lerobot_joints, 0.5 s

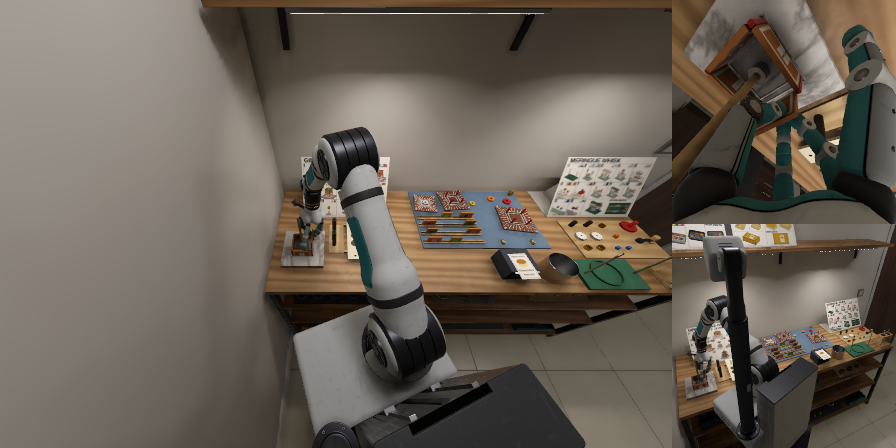R joints -3 46 95 9 46 106, 593 53 963, -13 11 -99, -36 -93 -5, 3, tips 0 -10 146, 89 -29 145, 6 7 146, -6 8 147, -89 -29 145. Torso joints 821. Base. Camera 14 161 1761, 58 -22 -78, -35 -94 0
{"j1.pos": -2.5, "j2.pos": 46.2, "j3.pos": 95.3, "j4.pos": 9.1, "j5.pos": 45.9, "j6.pos": 106.4, "grip.pos": 2, "thumb_x.pos": 0.0, "thumb_y.pos": -9.7, "thumb_z.pos": 145.6, "index_x.pos": 88.8, "index_y.pos": -28.8, "index_z.pos": 145.3, "middle_x.pos": 5.9, "middle_y.pos": 7.4, "middle_z.pos": 146.1, "ring_x.pos": -6.2, "ring_y.pos": 7.6, "ring_z.pos": 146.9, "little_x.pos": -89.5, "little_y.pos": -29.4, "little_z.pos": 145.2, "t1.pos": 821.1, "forward.pos": 0.0, "left.pos": 0.0, "turn_left.pos": 0.0}

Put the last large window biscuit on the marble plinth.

{"j1.pos": -2.9, "j2.pos": 47.0, "j3.pos": 96.2, "j4.pos": 8.8, "j5.pos": 43.1, "j6.pos": 106.8, "grip.pos": 0, "thumb_x.pos": 0.0, "thumb_y.pos": 9.1, "thumb_z.pos": 132.7, "index_x.pos": 88.7, "index_y.pos": -28.7, "index_z.pos": 145.3, "middle_x.pos": -5.0, "middle_y.pos": -7.7, "middle_z.pos": 133.5, "ring_x.pos": 2.4, "ring_y.pos": -3.9, "ring_z.pos": 138.3, "little_x.pos": -89.1, "little_y.pos": -29.4, "little_z.pos": 145.3, "t1.pos": 821.1, "forward.pos": 0.0, "left.pos": 0.0, "turn_left.pos": 0.0}
